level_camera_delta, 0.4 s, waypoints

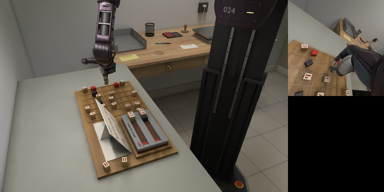R -171 498 876, 0 100 0, -4 0 100, 7, tips 13 24 104, 13 51 105, 6 37 55, -8 33 49, -18 33 44. Base. Camera 591, 0 56 83, 100 0 0

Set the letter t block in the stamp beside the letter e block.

R557499394500559499493t501517494i503483493m500501498r500501499l500501499 B500500500
